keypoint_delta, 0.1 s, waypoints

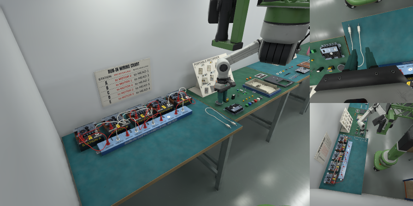R 403 636 1006, 8 99 -13, -84 0 -54, 26. Base. Camera 812, -3 53 85, 100 5 0

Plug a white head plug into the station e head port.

R499499500500501499499501500 B503471500
